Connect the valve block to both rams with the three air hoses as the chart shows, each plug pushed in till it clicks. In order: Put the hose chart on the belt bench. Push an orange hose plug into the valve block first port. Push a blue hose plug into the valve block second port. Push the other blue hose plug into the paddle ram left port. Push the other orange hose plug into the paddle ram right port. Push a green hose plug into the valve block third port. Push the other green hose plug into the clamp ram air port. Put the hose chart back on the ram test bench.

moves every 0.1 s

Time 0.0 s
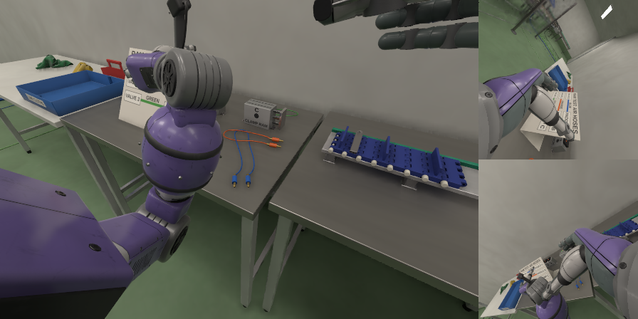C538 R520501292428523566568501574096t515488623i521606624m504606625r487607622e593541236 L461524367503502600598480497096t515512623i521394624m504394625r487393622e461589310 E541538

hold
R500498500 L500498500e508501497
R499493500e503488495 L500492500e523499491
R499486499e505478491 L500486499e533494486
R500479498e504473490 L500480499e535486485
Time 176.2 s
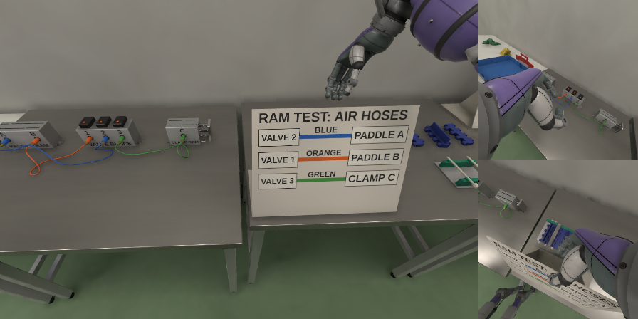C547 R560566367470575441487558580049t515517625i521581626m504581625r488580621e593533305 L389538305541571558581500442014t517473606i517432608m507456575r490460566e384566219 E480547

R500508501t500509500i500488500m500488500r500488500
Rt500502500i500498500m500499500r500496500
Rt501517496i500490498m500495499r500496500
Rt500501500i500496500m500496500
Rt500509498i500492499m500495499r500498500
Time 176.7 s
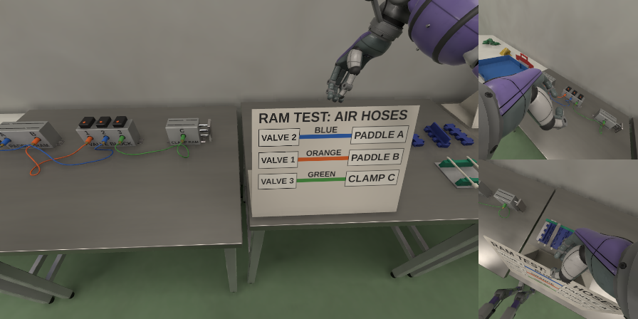C547 R560568367470575441488558581026t516529623i521569625m504570625r488570621e594533305 L389538305541571558581500442014t517473606i517432608m507456575r490460566e384566219 E480547

R500504498t499494502i500501501m500500501
R500511494m500500501
R500517489
R501521487m500499500
R501521488t500499500
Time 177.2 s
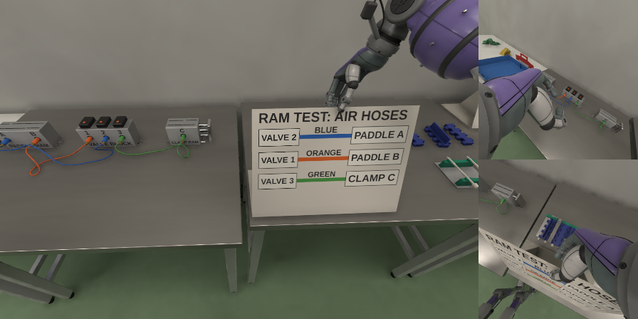C547 R560575363470575441488558581030t515525625i521569626m504570626r488570621e598536301 L389538305541570558581500442014t517473606i517432608m507456575r490460566e384566219 E480547

R500519490
R500513493
R501508495
R500504497
hold
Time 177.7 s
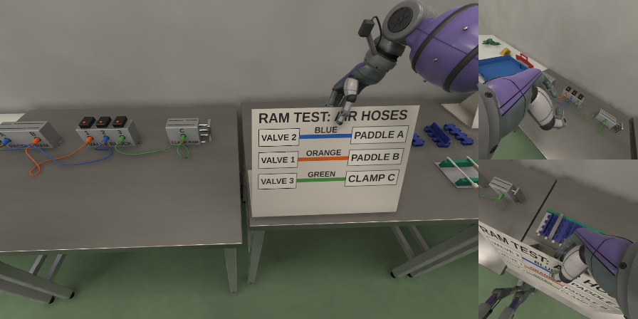C547 R560581360470575441488558581030t515524625i521569626m504570626r488570621e601537298 L389538305541570558581500442014t517473606i517432608m507456575r490460566e384566219 E480547

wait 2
Rt500506500i500494500m500494500r500495500
R501500500
Rt500506500i500494500m500494500r500495500
Rt500505500i500494500m500494500r500495500
Rt500505500i500494500m500494500r500495500
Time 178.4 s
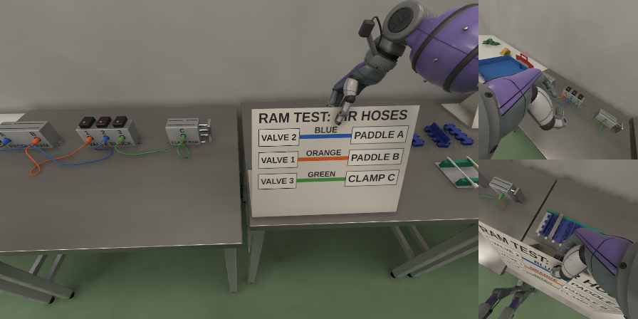C547 R560581360470575441488558581016t515531625i521562626m504562626r488564622e601537297 L389538305541571558581500442014t517473606i517432608m507456575r490460566e384566219 E480547

Rt500501500i500493500m500494500r500495500
R500500501i500493499m500494499r500495500
Rt500500499i500493499m500494499r500495500
Rt500503499i500496500r500495500
Rt501514496i500495498m500498499r500492500
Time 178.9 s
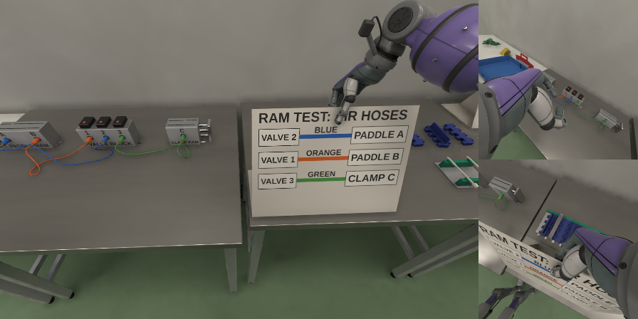C547 R561581360470575441488558581006t515531625i521552625m504553625r488556622e601537298 L389539305541571558581500442014t517473606i517432608m507456575r490460566e384566219 E480547

Rt503529489i499488494m501495497
Rt505539479i498481488m501491494
Rt506538477i498477486m501491494
Rt505538478i497476486m500490494r501493496
R500500500m500490495r501492496
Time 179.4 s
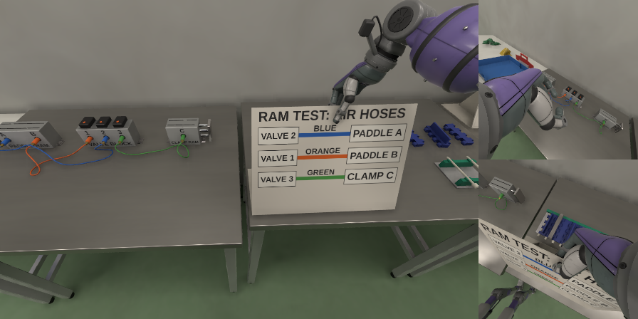C547 R561581360470575442488558581000t516539623i521551624m505551623r487550622e601537298 L389538305541571558581500442014t517473606i517432608m507456575r490460566e384566219 E480547

hold
R500499500r502494497
R500497500
R500494500
R500489500
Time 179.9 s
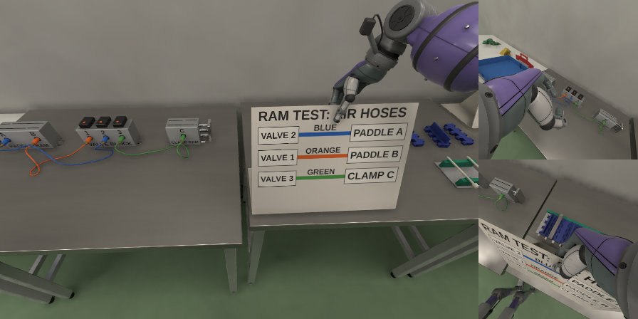C547 R561580360470575442488558581000t516539623i521551624m506551624r488550621e601537297 L389538305541571558581500442014t517473606i517432608m507456575r490460566e384566218 E480547

R500484500
R500480500
R500482500
R499487500
hold
